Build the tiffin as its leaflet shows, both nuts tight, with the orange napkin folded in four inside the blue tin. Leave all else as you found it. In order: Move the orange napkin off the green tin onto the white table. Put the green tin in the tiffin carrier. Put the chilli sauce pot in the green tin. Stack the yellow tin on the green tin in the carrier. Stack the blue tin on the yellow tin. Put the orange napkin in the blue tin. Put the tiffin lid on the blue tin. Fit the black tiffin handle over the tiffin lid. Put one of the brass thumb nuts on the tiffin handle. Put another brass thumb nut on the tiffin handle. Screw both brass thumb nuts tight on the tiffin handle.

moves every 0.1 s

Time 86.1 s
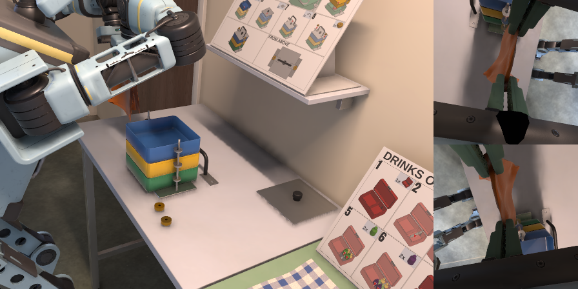C528 R447615556496600508585500552003e487563485 L436614573520593468414500448007e366584637

R510474470 L509475471
R515485467 L515485468e531482489
R519494465 L520493465
R522499463e514503461 L522498464
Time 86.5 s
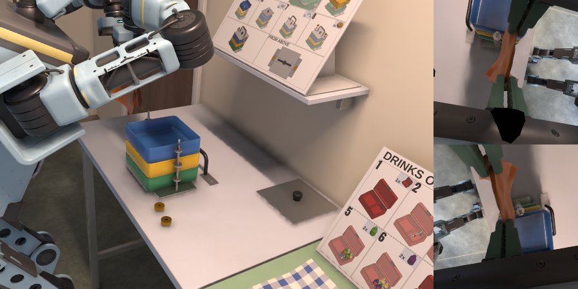C528 R452608542495600508585500552003e491561471 L441606559519593468414500448007e380576632

R522500463e512504460 L522501464
R522500463e510506460 L522501463
R522500463e509508457 L522501464
R522500463e506508458 L523501464
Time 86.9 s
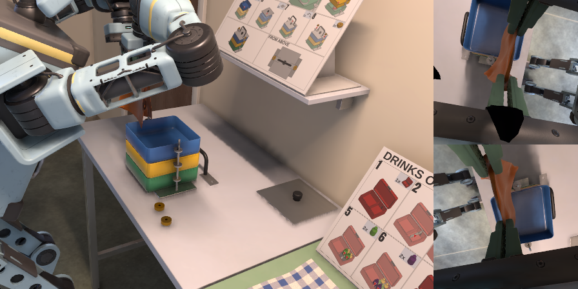C528 R461608525495600508585500552003e495564452 L449606543519593468414500449007e396572622

R522500463e504510458 L523501464
R522500464e501509458 L522501464
R521501466 L521501466
R513500478 L513501479
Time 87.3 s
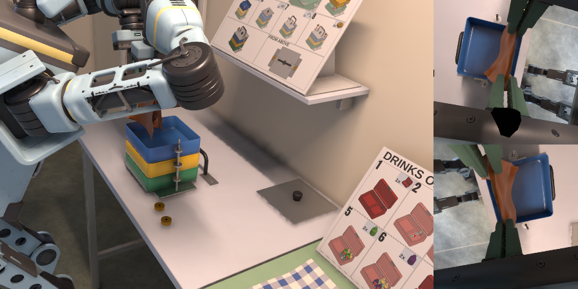C528 R469608509495600508585500552003e495568433 L458606527519593468414500448007e409569610

L505501493
R500500501
hold
hold
